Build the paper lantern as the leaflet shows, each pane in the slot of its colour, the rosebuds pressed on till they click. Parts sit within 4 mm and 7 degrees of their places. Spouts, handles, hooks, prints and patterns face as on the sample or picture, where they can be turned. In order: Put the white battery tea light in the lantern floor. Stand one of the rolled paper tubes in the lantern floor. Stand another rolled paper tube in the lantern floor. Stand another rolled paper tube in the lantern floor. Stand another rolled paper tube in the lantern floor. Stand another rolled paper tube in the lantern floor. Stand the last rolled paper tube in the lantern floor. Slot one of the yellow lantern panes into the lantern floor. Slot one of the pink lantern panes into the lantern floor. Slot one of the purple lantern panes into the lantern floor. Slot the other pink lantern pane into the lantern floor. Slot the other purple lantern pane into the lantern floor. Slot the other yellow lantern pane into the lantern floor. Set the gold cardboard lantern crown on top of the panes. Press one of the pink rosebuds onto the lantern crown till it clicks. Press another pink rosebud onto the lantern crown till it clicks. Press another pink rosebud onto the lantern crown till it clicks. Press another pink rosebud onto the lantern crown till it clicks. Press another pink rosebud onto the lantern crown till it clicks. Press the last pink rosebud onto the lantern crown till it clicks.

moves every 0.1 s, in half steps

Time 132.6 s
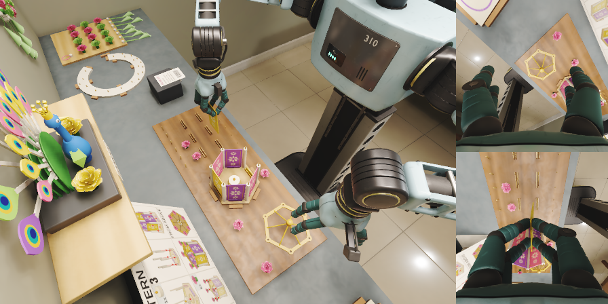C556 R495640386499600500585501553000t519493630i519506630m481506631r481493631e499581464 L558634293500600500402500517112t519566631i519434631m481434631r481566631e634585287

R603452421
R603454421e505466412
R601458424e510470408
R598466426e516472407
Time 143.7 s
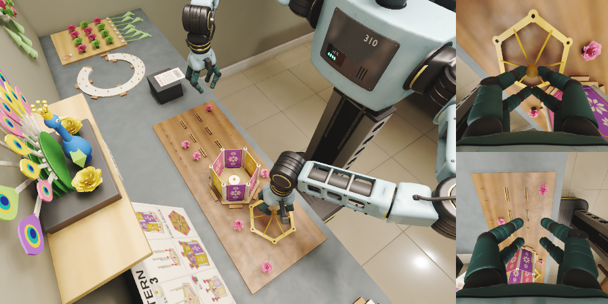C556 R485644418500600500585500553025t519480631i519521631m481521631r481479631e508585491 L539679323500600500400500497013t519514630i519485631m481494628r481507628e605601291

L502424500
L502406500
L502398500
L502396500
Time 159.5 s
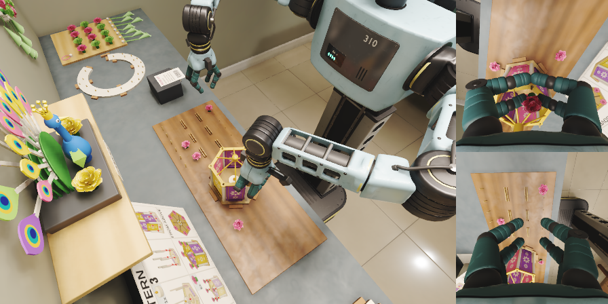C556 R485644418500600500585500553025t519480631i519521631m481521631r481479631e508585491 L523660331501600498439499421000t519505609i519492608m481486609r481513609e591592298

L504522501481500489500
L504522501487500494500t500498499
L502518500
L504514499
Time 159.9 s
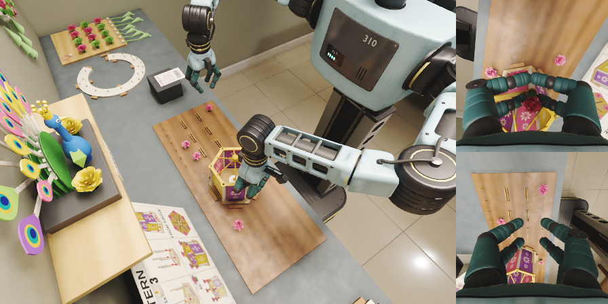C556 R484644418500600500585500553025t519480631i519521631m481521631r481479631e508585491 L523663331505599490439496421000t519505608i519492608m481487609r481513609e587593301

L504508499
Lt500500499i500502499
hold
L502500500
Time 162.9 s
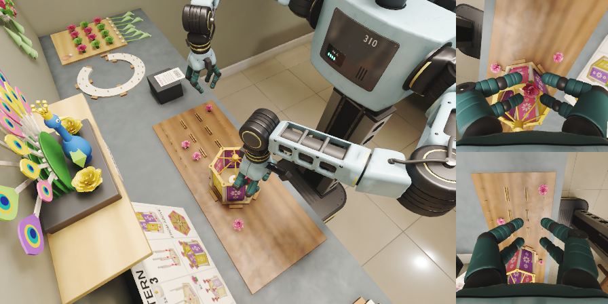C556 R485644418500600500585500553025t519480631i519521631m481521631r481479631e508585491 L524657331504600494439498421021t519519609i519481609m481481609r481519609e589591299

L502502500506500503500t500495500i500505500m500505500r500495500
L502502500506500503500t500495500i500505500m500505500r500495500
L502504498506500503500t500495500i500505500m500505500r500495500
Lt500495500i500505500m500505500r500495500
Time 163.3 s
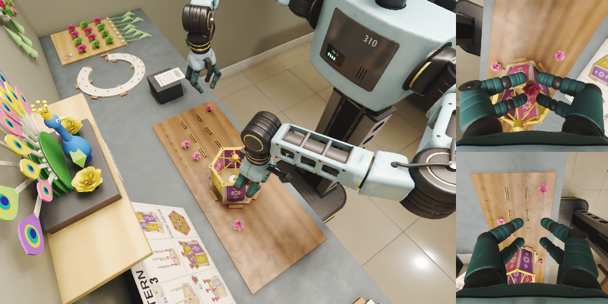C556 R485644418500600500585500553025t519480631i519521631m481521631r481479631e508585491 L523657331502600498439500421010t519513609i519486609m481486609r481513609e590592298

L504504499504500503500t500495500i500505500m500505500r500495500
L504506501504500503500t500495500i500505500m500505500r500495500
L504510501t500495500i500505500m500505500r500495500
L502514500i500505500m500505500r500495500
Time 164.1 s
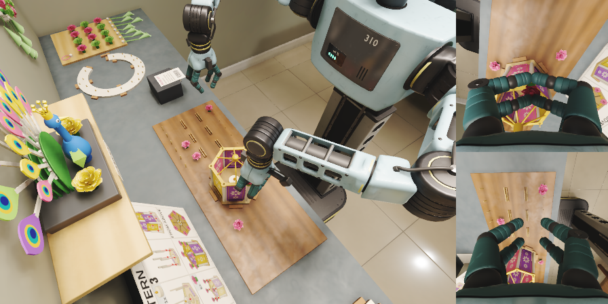C556 R485644419500600500585500553025t519480631i519521631m481521631r481479631e508585491 L523660331500600500439500421000t519506609i519493609m481494607r481506607e591593297

hold
L504520501r500498501
L504510501m500501502r500499502
L504498501
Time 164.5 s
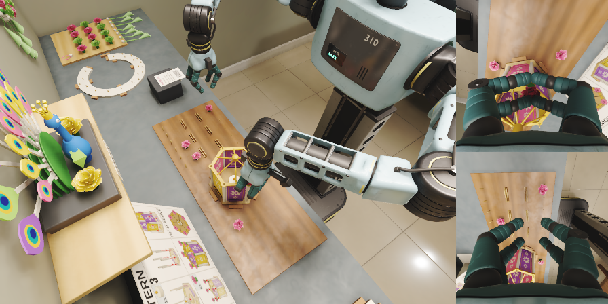C556 R485644419500600500585500553025t519480631i519521631m481521631r481479631e508585491 L523660331499600501439500421000t519506609i519493609m481494605r481506606e592594297

L504486501
L502478502i500502498
L502478502
Lt500499499
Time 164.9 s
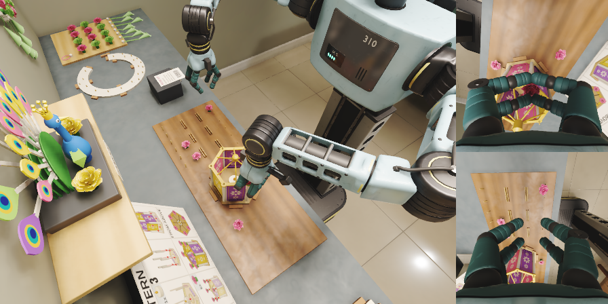C556 R484644418500600500585500553025t519480631i519521631m481521631r481479631e508585491 L523657331501600500439501421000t519505609i519493609m481493608r481506608e591592297

hold
hold
hold
L502492498t500500499i500501499
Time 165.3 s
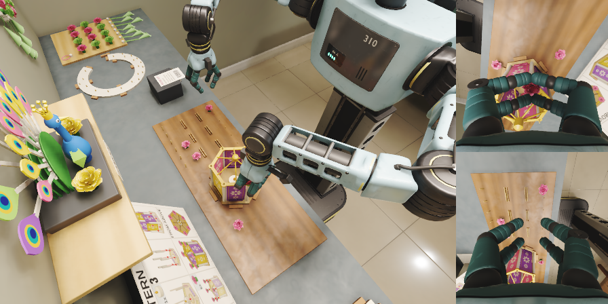C556 R485644418500600500585500553025t519480631i519521631m481521631r481479631e508585491 L523657331501600500439500421000t519506609i519493609m481493608r481506609e591592298

L501484492t500505500i500496500m500496501r500504500
L494482473t500514502i500487502m500487503r500514502
L487484452t500519502i500481502m500481503r500519502
L479494428t500516501r500516501
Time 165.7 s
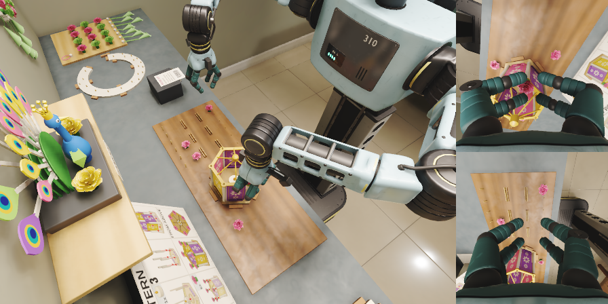C556 R485644419500600500585500553025t519480631i519521631m481521631r481479631e508585491 L522654327501600500439501421019t519518611i519483611m481483611r481517610e592591297

L473506413500500502500m500490500
L474534417r500504500
L480564432t500501500
L489586454t500500501
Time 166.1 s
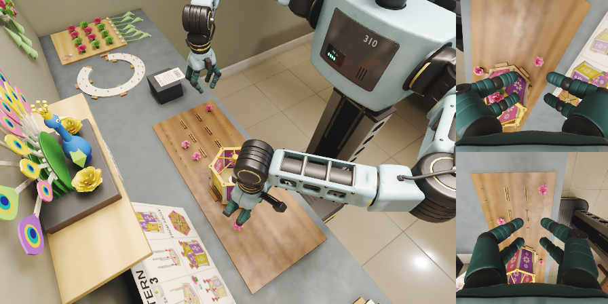C556 R485644418500600500585500553025t519480631i519521631m481521631r481479631e508585491 L517659313501600501439501421037t519526611i519473611m481474611r481526610e592594297

L494598473t500500501
L498602486t500500499
L501602494t500500499
L502588500
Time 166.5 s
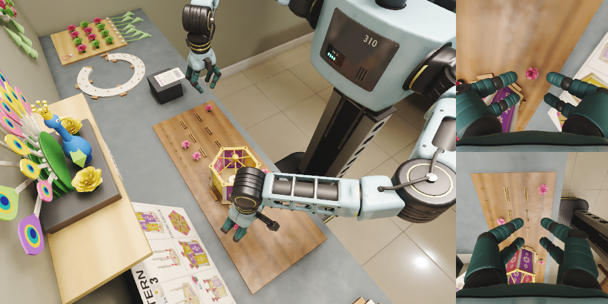C556 R485644418500600500585500553025t519480631i519521631m481521631r481479631e508585491 L516676310501600500439501421037t519526610i519473611m481474611r481526610e590601300

L502572500
L502552500
L504536501
hold
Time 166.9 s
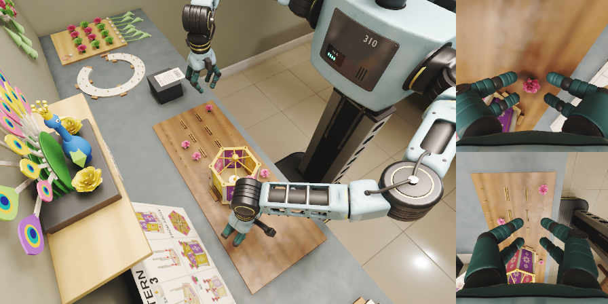C556 R485644418500600500585500553025t519480631i519521631m481521631r481479631e508585491 L516687310500600500439500421036t519526610i519473611m481474611r481526610e588606302

L504508503
hold
L502500500
hold
hold
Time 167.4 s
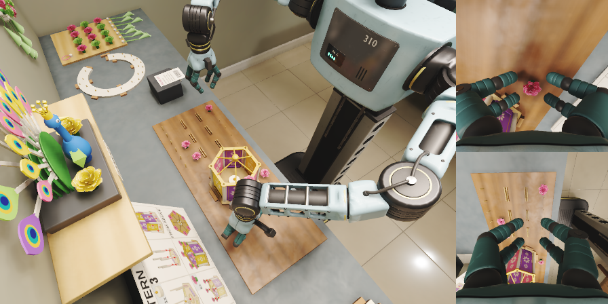C556 R485644418500600500585500553025t519480631i519521631m481521631r481479631e508585491 L516688310500600500439500421036t519526610i519473611m481474611r481526610e588607302

L502508500
L502520500e493504509
L502532500
L504538501
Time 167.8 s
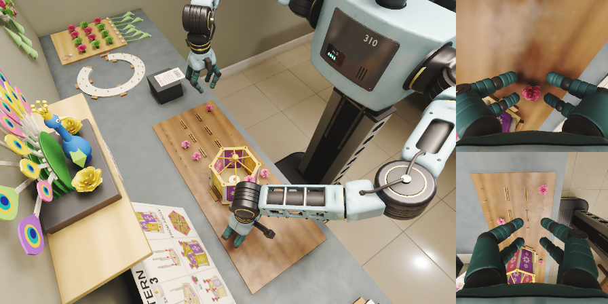C556 R485644418500600500585500553025t519480631i519521631m481521631r481479631e508585491 L516692310500600500439500421036t519526610i519473611m481474611r481526610e587608303

L504532501
L504524501
hold
L502506500
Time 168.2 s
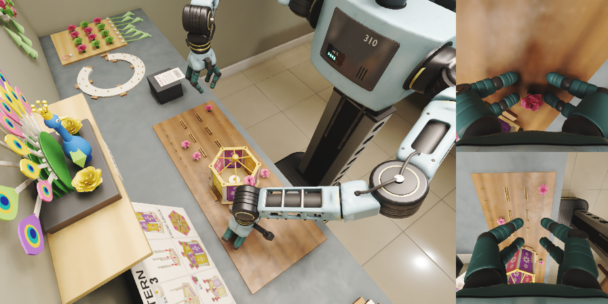C556 R485644418500600500585500553025t519480631i519521631m481521631r481479631e508584491 L516696310500600500439500421036t519526610i519474611m481474611r481526610e587610304

hold
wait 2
L502502498t500496499i500504499m500504499r500496499
hold
hold
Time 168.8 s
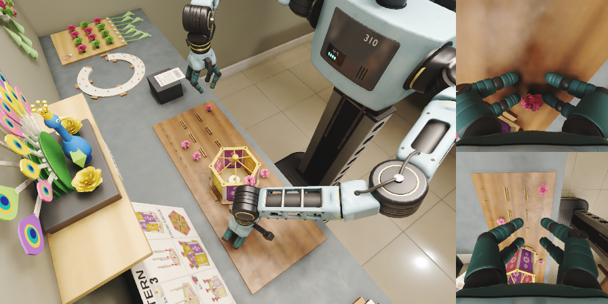C556 R485644418500600500585500553025t519480631i519521631m481521631r481479631e508585491 L516696310500600500439500421032t519523610i519475610m481476610r481524610e587610305

Lt500494499i500504499m500505499r500495499
Li500506499m500506499r500494499
Lt500495500
Lt500495500i500505500m500505500r500495500
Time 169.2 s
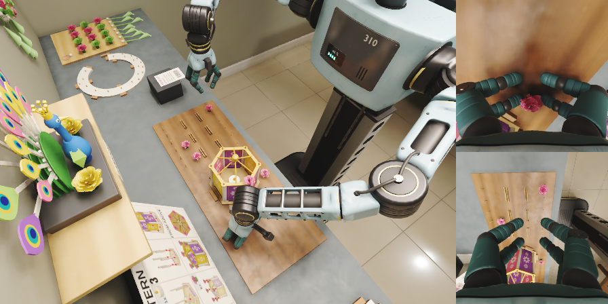C556 R485644418500600500585500553025t519480631i519521631m481521631r481479631e508585491 L516696310500600500439500421021t519518609i519481609m481481609r481519609e587610304

Lt500495500i500505500m500505500r500495500
Lt500495500i500505500m500505500r500495500
Lt500495500i500505500m500505500r500495500
Lt500495500i500505500m500499500r500501500
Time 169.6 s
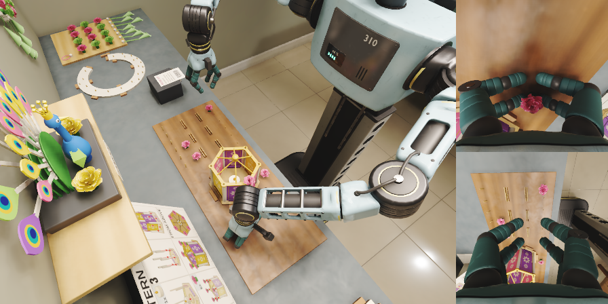C556 R485644418500600500585500553025t519480631i519521631m481521631r481479631e508585491 L516696310500600500439500421009t519511609i519486609m481486609r481514609e587610304

Lt500495500i500505500m500499500r500501500
Lt500495500i500505500
Lt500496500i500505500
Li500505500
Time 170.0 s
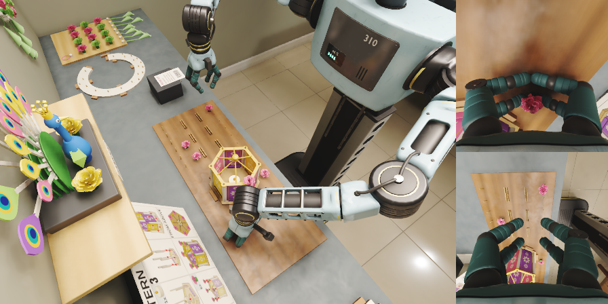C556 R485644418500600500585500553025t519480631i519521631m481521631r481479631e508585491 L516696310500600500439500421000t519505609i519492609m481485609r481515609e587610304

Lt500500499i500501499m500502499r500498499
L502492500t500499498i500501498m500503498r500497498
L502482500t500497498i500503497m500505497r500495497
L502458500t500496497i500505496m500507496r500493496
L502430500i500505496
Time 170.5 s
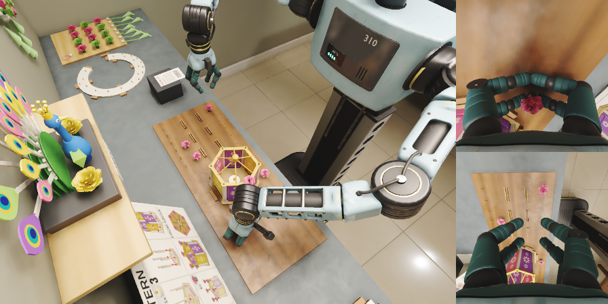C556 R484644418500600500585500553025t519480631i519521631m481521631r481479631e508585491 L516693310500600500439500421000t519505608i519493608m481487608r481513608e587609303

L502404500
L504386499m500505497
L506378503
L507376507500498500500t500500501i500501499m500501499r500499499
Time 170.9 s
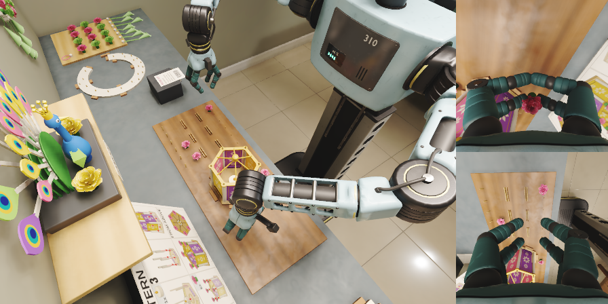C556 R485644418500600500585500553025t519480631i519521631m481521631r481479631e508585491 L516675310499600500439499421000t519504608i519493608m481487608r481512608e590600299

L511380520500492498500t500501500i500500499
L520388539500484498500
L529410565502476498500i500501499
L539440587502468500500
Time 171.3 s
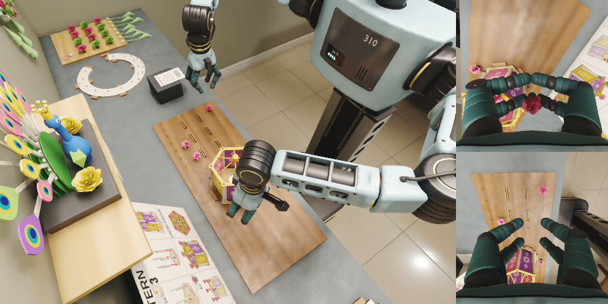C556 R485644418500600500585500553025t519480631i519521631m481521631r481479631e508585491 L519656316499600500445499416000t519506608i519492608m481487608r481513608e593592296

L545470602502462500500t500499500
L550494609500458498500e495492503
L548508608502458498500e487498508
L547516604502460498500e482500511
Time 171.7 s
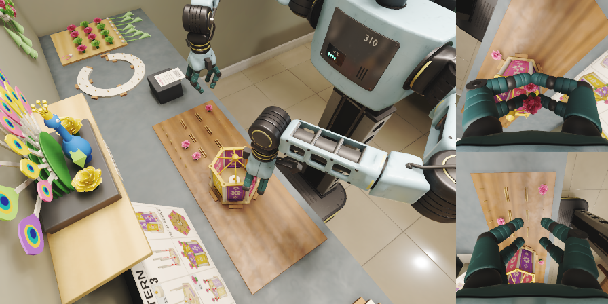C556 R485644418500600500585500553025t519480631i519521631m481521631r481479631e508584491 L526653334499600499467499406000t519506608i519492608m481487608r481513608e593590296

L542520593502466498500
L535520576502472498500
L524522552502480498500
L514524528
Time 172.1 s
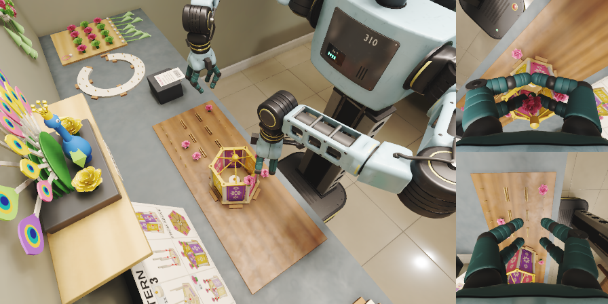C556 R485644418500600500585500553025t519480631i519521631m481521631r481479631e508584491 L532656348500600500484500401000t519506608i519492608m481487608r481513608e590591298

L508520511
hold
hold
hold
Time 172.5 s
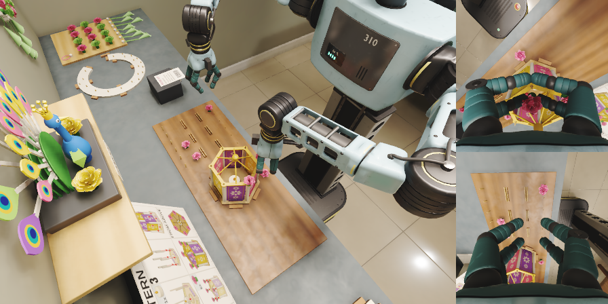C556 R485644418500600500585500553025t519480631i519521631m481521631r481479631e508584491 L533659349500600500486500401000t519506608i519492608m481487608r481513608e589592299

hold
L502508500499500494500
L502518500500500486500
L502522500500500486500
L502522500
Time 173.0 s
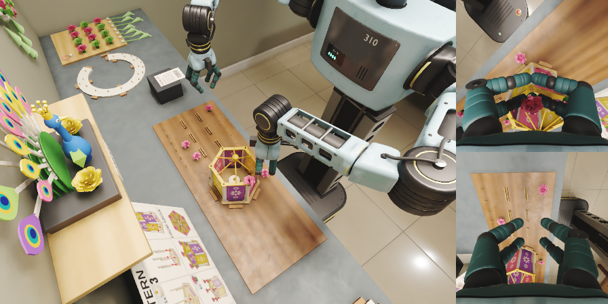C556 R485644418500600500585500553025t519480631i519521631m481521631r481479631e508584491 L533661349506600500486501401000t519506609i519492608m481486608r481514608e587593300

L504518501501500496500
L504514499r500498499
hold
Lm500502499
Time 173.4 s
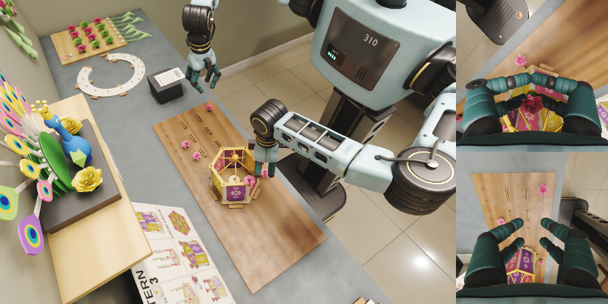C556 R485644418500600500585500553025t519480631i519521631m481521631r481479631e508584491 L533664349508600501486502401000t519506609i519492608m481486608r481514608e587595301

L502500500
L502500500
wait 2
Lt500504501i500497501m500498500r500502500
Lt500512501i500489502m500493501r500507501
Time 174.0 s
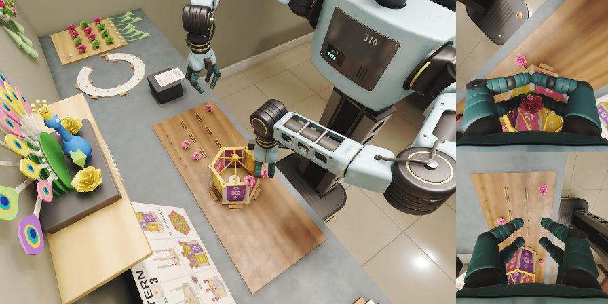C556 R485644418500600500585500553025t519480631i519521631m481521631r481479631e508584491 L533664349508600501486502401000t519506609i519491608m481486609r481514609e587595301

Lt500515501i500484502m500489501r500511501
Lt500516500i500486501r500510501
Lt500510500i500491500
hold
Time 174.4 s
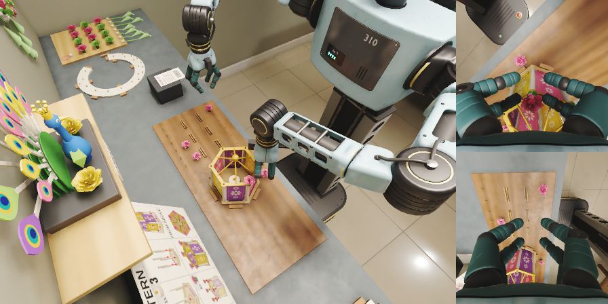C556 R485644418500600500585500553025t519480631i519521631m481521631r481479631e508584491 L533664349508600501486502401031t519524610i519476610m481476610r481524609e587595301

Lr500503500
L502498498r500502501
L502492498
L502482498r500502501
L504468501r500501500
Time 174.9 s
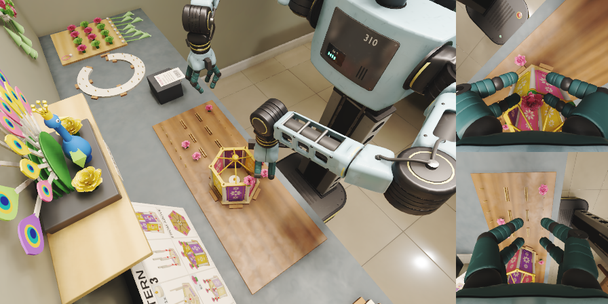C556 R485644418500600500585500553025t519480631i519521631m481521631r481479631e508584491 L533663349508600501486502401034t519525610i519475610m481475610r481526610e587594301

L504458501r500500499
L502460500
L502468498
L502480498
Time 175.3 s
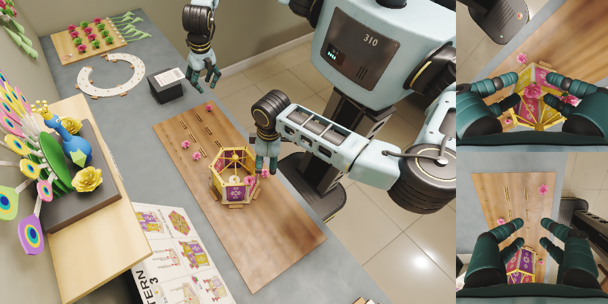C556 R485644418500600500585500553025t519480631i519521631m481521631r481479631e508584491 L533657349508600501486502401034t519525610i519475610m481475610r481525609e587592300

hold
hold
hold
L502502500500500502500t500496499i500504499m500504499r500495499
L502504500499500504500
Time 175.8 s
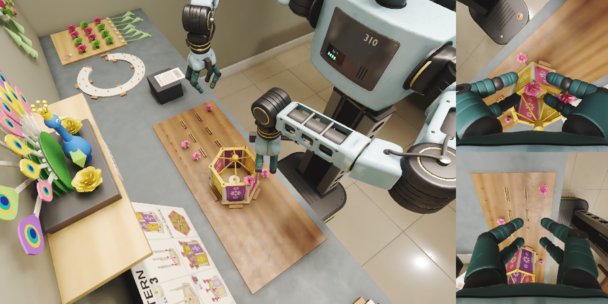C556 R485644418500600500585500553025t519480631i519521631m481521631r481479631e508584491 L533655349508600501486502401033t519525609i519475610m481475609r481525609e587591300

L504506501499500506500t500495500i500504500m500505500r500495500
L504504501499500506500t500495500i500505500m500505500r500495500
L504504501499500506500t500495500i500505500m500505500r500495500
Lt500495500i500505500m500505500r500495500
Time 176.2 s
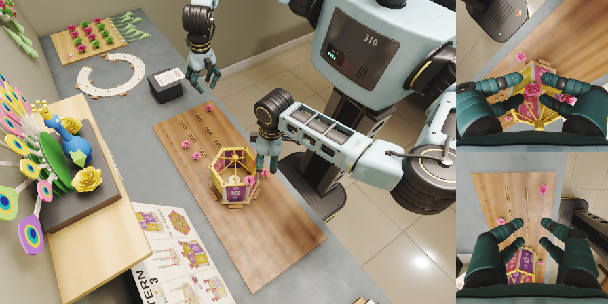C556 R485644418500600500585500553025t519480631i519521631m481521631r481479631e508584491 L533656350504600500486501401021t519518609i519481609m481481609r481518609e588591300

L502504498499500504500t500495500i500505500m500505500r500495500
L502504498499500504500t500495500i500505500m500505500r500495500
L502504500501500504500t500495500i500505500m500505500r500495500
L502502500501500504500t500495500i500505500m500505500r500495500
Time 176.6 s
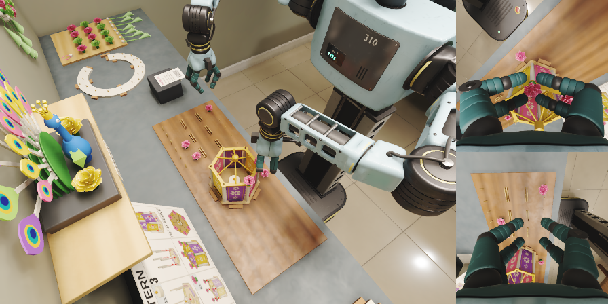C556 R485644418500600500585500553025t519480631i519521631m481521631r481479631e508584491 L533657349502600500486500401009t519512609i519486609m481487609r481512609e589592299

L502504500499500504500t500495500i500505500m500505500r500495500
L504506499499500504500t500495500i500505500m500505500r500495500
L504510499t500495500i500505500m500505500r500495500
L502512498i500505500m500505500r500496500
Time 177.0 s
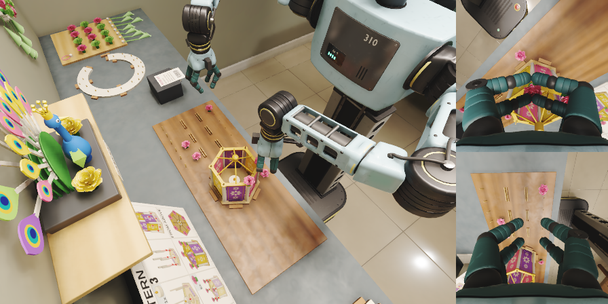C556 R485644418500600500585500553025t519480631i519521631m481521631r481479631e508584491 L533658349500600500486500401000t519507609i519491609m481492609r481507609e589592299

L502516500t500499499i500503499m500502499r500498499
L502520500t500498498i500503497m500503498r500497498
L502524498i500503497r500497499
L502526498
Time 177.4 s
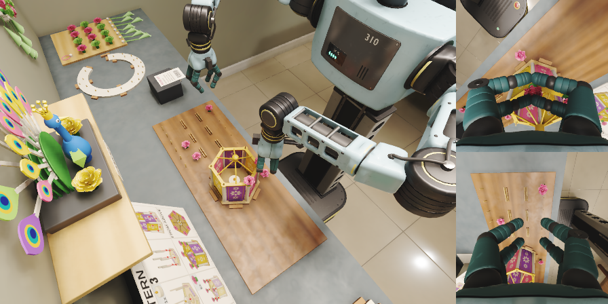C556 R485644419500600500585500553025t519480631i519521631m481521631r481479631e508584491 L533660350499600500486500401000t519505609i519493609m481494607r481506606e589593299

hold
L502520498r500498502
L502510498i500502498m500502502r500499503
L502498498t500499499r500499503
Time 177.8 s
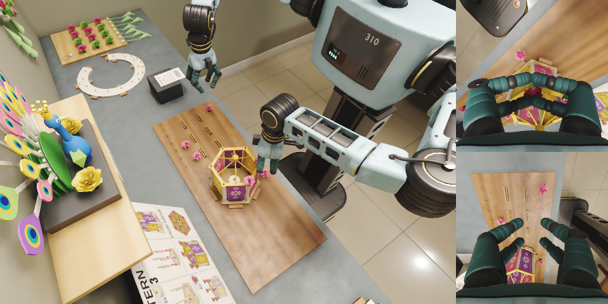C556 R485644419500600500585500553025t519480631i519521631m481521631r481479631e508584491 L533660350498600500486500401000t519505609i519493609m481493605r481505605e590593299

L502486498
L502478498
L502478500m500502500
hold
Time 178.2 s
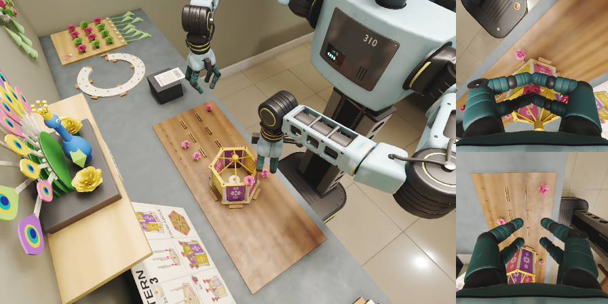C556 R484644418500600500585500553025t519480631i519521631m481521631r481479631e508584491 L532657349500600500486500401000t519506609i519493609m481493609r481506609e590592299

hold
Lt500499499
Li500502499
Lt500500499i500501499r500499499
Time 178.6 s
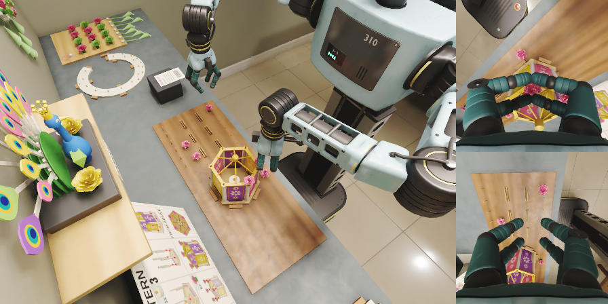C556 R485644418500600500585500553025t519480631i519521631m481521631r481479631e508584491 L533657350500600500486500401000t519506609i519493609m481493609r481506609e589592299

L504490501500498500500t500505500i500496500m500496500r500504500
L507482505500494500500t500514502i500486502m500487502r500514502
L518476515500482500500t500519502i500481502m500481502r500520502
L528478527500470500500t500516502m500484502
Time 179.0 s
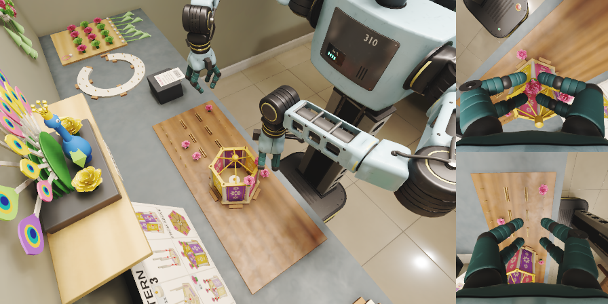C556 R485644418500600500585500553025t519480631i519521631m481521631r481479631e508584491 L533655350500600500488500401013t519515610i519485610m481486610r481514610e589591299

L533486533500462500500
L535500534500460500500
L532532529500464500500t500501500m500498500e497510504
L527566524502472500500e495524503
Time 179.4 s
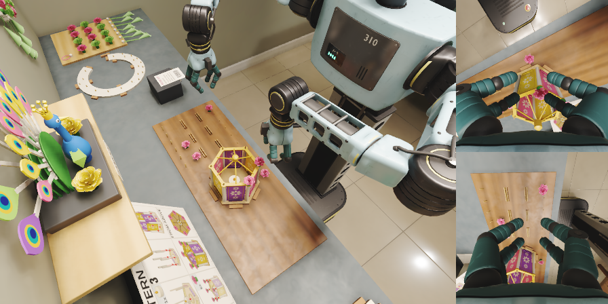C556 R485644418500600500585500553025t519480631i519521631m481521631r481479631e508584491 L538653356500600499510499401037t519527611i519473611m481474611r481526611e589590299

L518590517502482500500
L511602510502490500500
L508604503
L504602501
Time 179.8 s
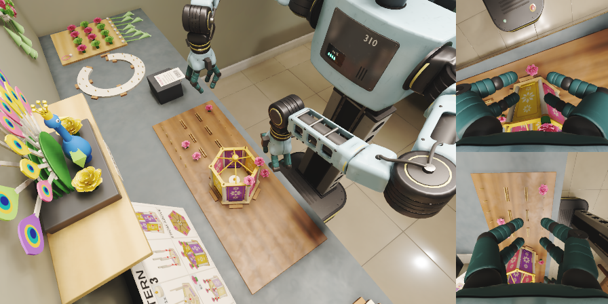C556 R484644418500600500585500553025t519480631i519521631m481521631r481479631e508585491 L541671359500600500521500402037t519527611i519473611m481473611r481526611e588598301

L504590501
L504574501
L504552501
L502536498
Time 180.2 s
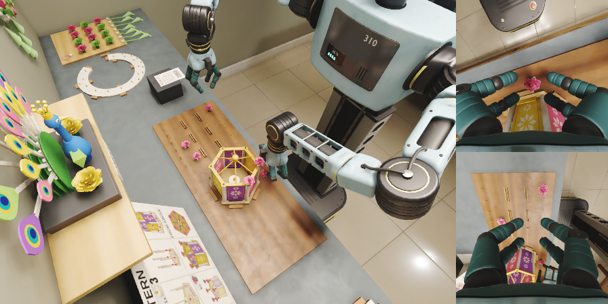C556 R485644418500600500585500553025t519480631i519521631m481521631r481479631e508585491 L541685359500600500521500402037t519527611i519473611m481473611r481526611e587605303

L502520498
hold
hold
hold
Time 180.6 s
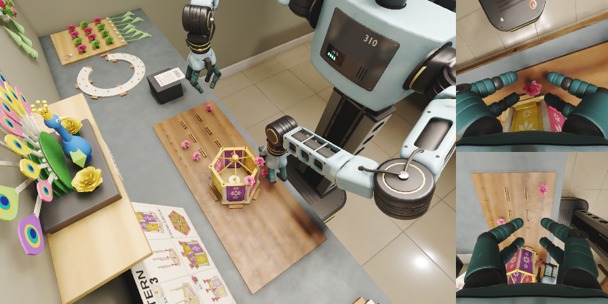C556 R485644418500600500585500553025t519480631i519521631m481521631r481479631e508585491 L541688359500600500521500402037t519527611i519473611m481473611r481526611e587606303

L502510500
L502520500
L502532500
L502538500
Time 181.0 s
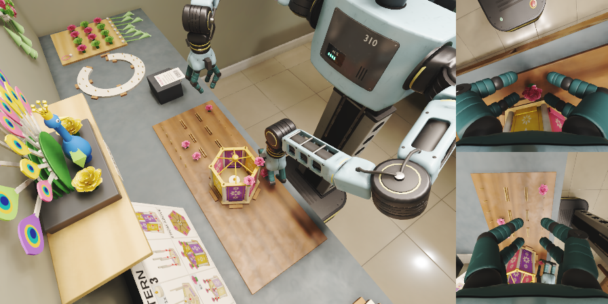C556 R485644418500600500585500553025t519480631i519521631m481521631r481479631e508585491 L541692359500600500521500402037t519527611i519473611m481473611r481526611e587608304

L502534498
L502526498e495506507
Le495500505
hold
